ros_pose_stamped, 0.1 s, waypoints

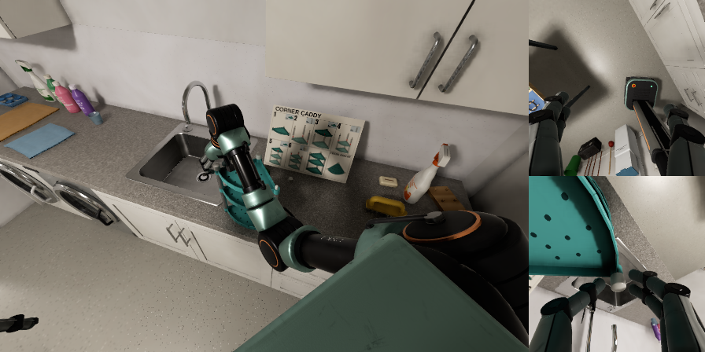R 625 -171 284, 38 8 -92, -2 100 8, 32, tips 0 -25 145, 12 24 147, -12 24 147. L 380 352 348, 0 0 -100, 0 -100 0, 126, tips 0 75 145, 12 -74 147, -12 -74 147. Base. Head -32 48. Camera 121 -40 784, 57 -36 -74, -53 -85 0
right_pose: {position: {x: 0.6247, y: -0.1708, z: 0.2840}, orientation: {x: -0.004, y: 0.980, z: 0.040, w: 0.193}}
right_gripper: {position: 0.0318}
right_thumb: {thumb_x: 0.0000, thumb_y: -0.0248, thumb_z: 0.1453}
right_index: {index_x: 0.0115, index_y: 0.0241, index_z: 0.1467}
right_middle: {middle_x: -0.0115, middle_y: 0.0240, middle_z: 0.1469}
left_pose: {position: {x: 0.3804, y: 0.3524, z: 0.3484}, orientation: {x: 1.000, y: 0.000, z: -0.001, w: 0.001}}
left_gripper: {position: 0.1261}
left_thumb: {thumb_x: 0.0000, thumb_y: 0.0751, thumb_z: 0.1454}
left_index: {index_x: 0.0115, index_y: -0.0741, index_z: 0.1465}
left_middle: {middle_x: -0.0115, middle_y: -0.0741, middle_z: 0.1465}
base: {forward: 0.0000, left: 0.0000, turn_left: 0.000}
head: {pan: -0.558, tilt: 0.837}

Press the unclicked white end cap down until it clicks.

right_pose: {position: {x: 0.6253, y: -0.1708, z: 0.3011}, orientation: {x: -0.003, y: 0.980, z: 0.041, w: 0.195}}
right_gripper: {position: 0.0308}
right_thumb: {thumb_x: 0.0000, thumb_y: -0.0247, thumb_z: 0.1453}
right_index: {index_x: 0.0115, index_y: 0.0241, index_z: 0.1470}
right_middle: {middle_x: -0.0115, middle_y: 0.0235, middle_z: 0.1470}
left_pose: {position: {x: 0.3803, y: 0.3530, z: 0.3482}, orientation: {x: 1.000, y: 0.000, z: -0.001, w: 0.000}}
base: {forward: 0.0000, left: 0.0002, turn_left: 0.001}
head: {pan: -0.556, tilt: 0.837}
